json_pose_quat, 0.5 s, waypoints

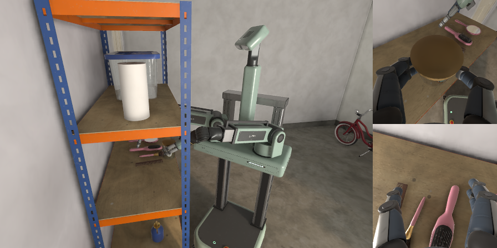R 403 -601 107, 52 -24 -82, -42 -91 0, 126, tips 0 -75 146, 12 74 147, -12 74 146. L 452 -254 184, 3 -82 -57, -100 -3 -1, 65, tips 0 43 145, 12 -39 147, -12 -39 147. Camera 1206 369 733, -77 -52 -38, -56 83 0
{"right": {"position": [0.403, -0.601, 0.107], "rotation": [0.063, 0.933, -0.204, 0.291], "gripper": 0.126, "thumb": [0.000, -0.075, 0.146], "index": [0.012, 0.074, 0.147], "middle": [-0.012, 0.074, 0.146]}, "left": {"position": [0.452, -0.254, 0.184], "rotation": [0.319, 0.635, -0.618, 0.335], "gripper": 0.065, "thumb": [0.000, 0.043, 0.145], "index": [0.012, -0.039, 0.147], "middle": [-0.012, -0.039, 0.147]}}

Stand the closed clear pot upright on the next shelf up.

{"right": {"thumb": [0.000, -0.075, 0.145], "index": [0.012, 0.074, 0.146]}, "left": {"position": [0.380, -0.153, 0.323], "rotation": [0.343, 0.584, -0.668, 0.307], "gripper": 0.050, "thumb": [0.000, 0.028, 0.143], "index": [0.012, -0.027, 0.145], "middle": [-0.012, -0.027, 0.145]}}
